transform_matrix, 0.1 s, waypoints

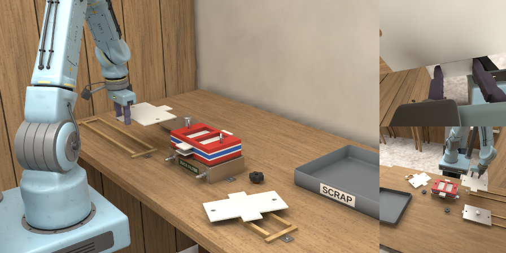R 376 288 129, 1 0 -100, 0 -100 0, 43. Base. Camera -273 -1059 634, 52 78 -35, 82 -57 -5
matrix: 1.000 -0.003 0.010 0.376 -0.003 -1.000 0.001 0.288 0.010 -0.001 -1.000 0.129; gripper: 0.043
base: 0.000 0.000 0.000

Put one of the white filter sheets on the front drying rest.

matrix: 1.000 0.021 0.002 0.357 0.021 -1.000 -0.003 0.344 0.002 0.003 -1.000 0.056; gripper: 0.033
base: 0.000 -0.001 -0.001
